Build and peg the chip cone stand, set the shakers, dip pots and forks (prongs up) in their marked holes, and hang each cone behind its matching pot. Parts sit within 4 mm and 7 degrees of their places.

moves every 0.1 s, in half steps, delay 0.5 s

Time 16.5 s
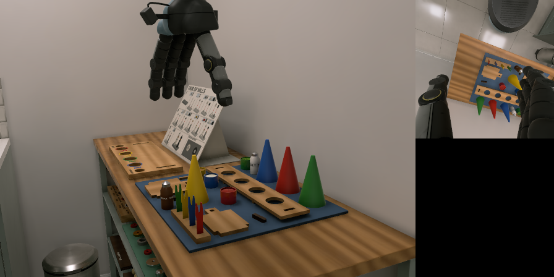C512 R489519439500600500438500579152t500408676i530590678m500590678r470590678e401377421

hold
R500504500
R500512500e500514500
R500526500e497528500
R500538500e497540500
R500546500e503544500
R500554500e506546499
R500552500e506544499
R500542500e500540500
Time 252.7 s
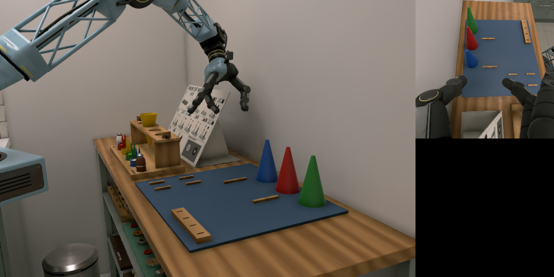C512 R520546566526579444410499456077t500449676i530623659m500549678r470625657e452451506

R540536461492462483500e499486473
R524536476496472488500e503498485
R511528489498484491500
R505514496499494496500
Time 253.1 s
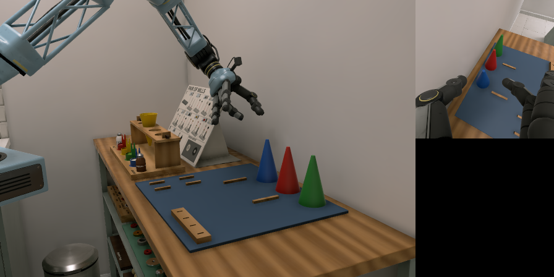C512 R532550554557565450434500425077t500449676i530623659m500549678r470625657e449445499

hold
hold
hold
R493508498
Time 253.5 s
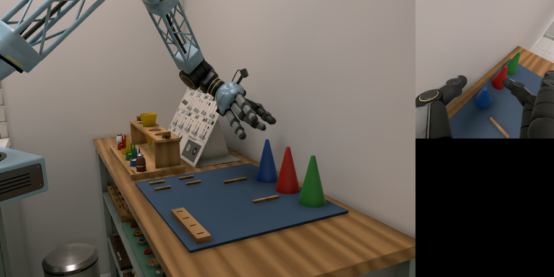C512 R541558545577554465459499409077t500449676i530623659m500549678r470625657e449442493

R489522496
R490544497
R496562498
R500572500e530542519
R500572503e532546518
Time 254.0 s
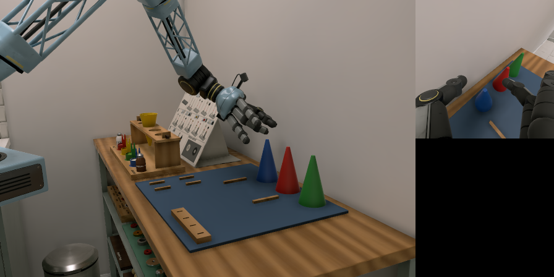C512 R541559545578553466460500408077t500449676i530623659m500549678r470625657e450442494

R500572500e529546518
R500570500e526546520
R500570500e525546519
R500568500e523546520
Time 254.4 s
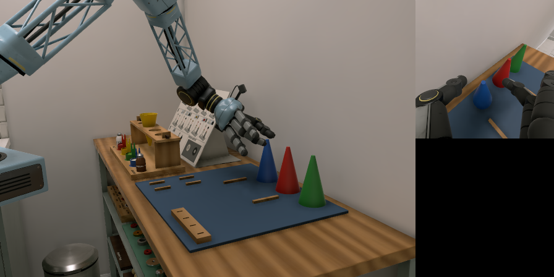C512 R540571544578553466460500408077t500449676i530623659m500549678r470625657e454448497

R500550500e517534515
R499530498e511520507
R497512500
hold
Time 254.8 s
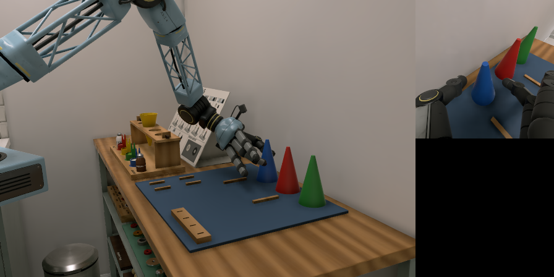C512 R540587544577553466460499408077t500449676i530623659m500549678r470625657e460459502

R500500500r500502498
hold
R500500500502500499500t500502500m500498500r500499500
Rt500505500m500495500
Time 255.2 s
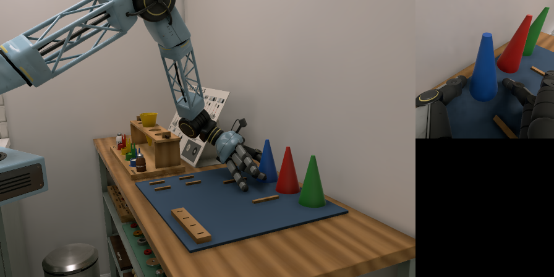C512 R540595544578553466460499408077t500449676i530623659m500549678r470625657e462464504

Rt500509500m500491500
Rt500511500m500489500r500501499
Rt500512500m500488500
Rt500512500m500488500
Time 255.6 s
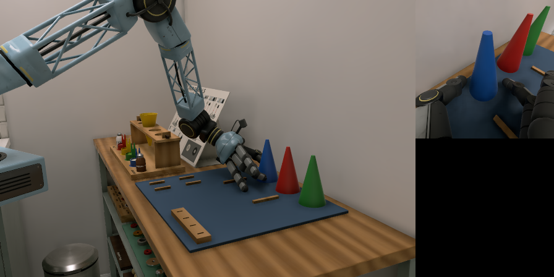C512 R540595544578553466460500408077t500449676i530623659m500549678r470625657e462464504

Rt500501499m500497499
Rt500504498i500499500m500490497r500499500
Rt500509497i500495504m500483495r500496504
Rt500512498i500492506m500481496r500492507
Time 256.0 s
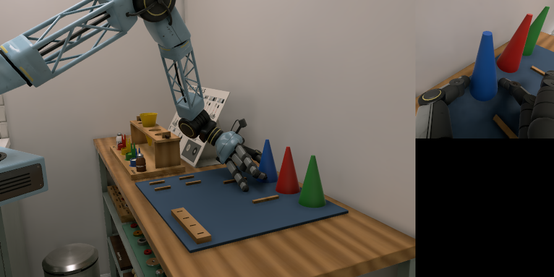C512 R540594544577553466460499408058t500458676i530623659m500539678r470623659e462464504

R501498502t500513498i500493505r500490508
R501482502i500496503m500482496
R499466498i500499501r500490507
R491474492502508499500i500501499r500493505
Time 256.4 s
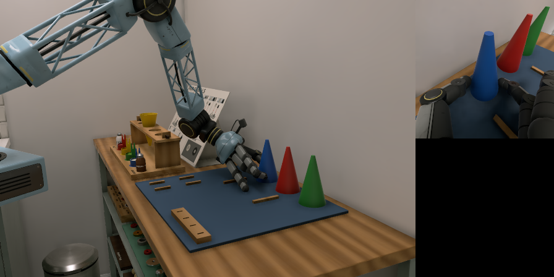C512 R540595544578553466460499408056t500459676i530621661m500538678r470622659e462464504

R484490487502518499500r500493504
R480500485500526500500r500492505e503512508
R474498480502530503500i500496502
R473496473515532519500i500494503r500494503
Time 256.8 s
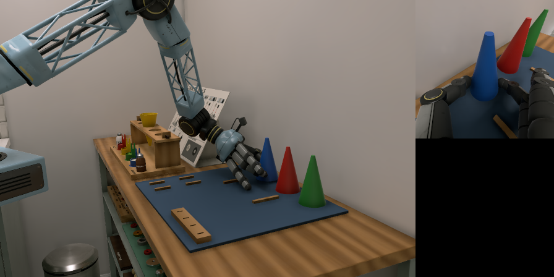C512 R540591544578553466460500408055t500460676i530608670m500538678r470612667e461461503

R475494471527534535500
R478492469536532543500i500494503r500497501e522470401
R482492471542528543500i500494503r500496502e523474390
R483492472542526541500e514472395
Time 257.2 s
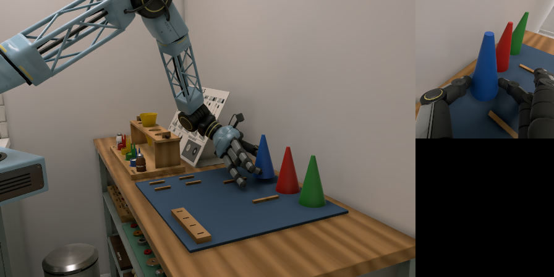C512 R535590540570554454445500417055t500460676i530608670m500538678r470604672e461462504

R486490476541522536500i500495502r500496502
R488490479542520533500
R490490477542518531500
R491494479544516529500
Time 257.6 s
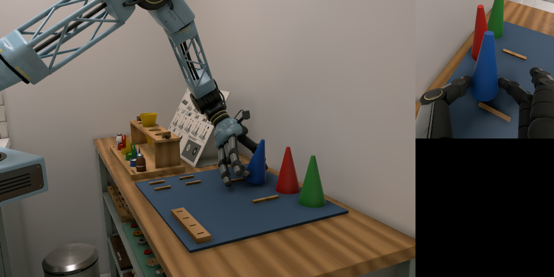C512 R530589534541580457427501432055t500460676i530600674m500538678r470599674e464456486

R494496482544512527500
R495500481544512527500
R499502483547508527500
R504506489548502526500e529580362
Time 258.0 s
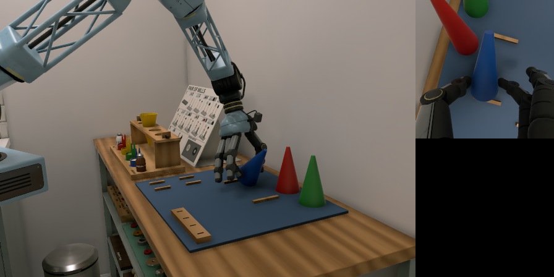C512 R526588530514597479417500445055t500460676i530595676m500538678r470596676e466453465

R507508489548500526500
R507510489547500524500
R505512491546500522500
R505514493542498521500
